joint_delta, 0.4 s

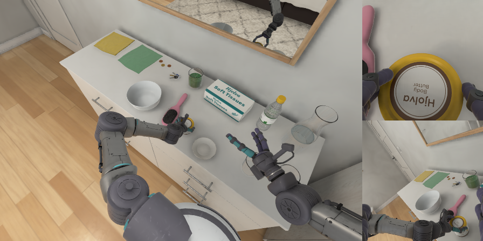R joints 146 29 50 135 -28 33 93, 297 55 388, 45 89 -7, 79 -43 -43, 83, tips 0 -50 96, 8 49 97, -8 49 97. L joints 68 67 77 107 10 47 -9, 404 301 62, 75 14 -65, 4 -98 -17, 61, tips 0 38 96, 8 -29 97, -8 -39 96. Torso joints 356. Camera 35 44 782, 43 34 -84, 62 -78 0

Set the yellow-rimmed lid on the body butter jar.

L496510501483506452515483t500492500i500500500m500512501
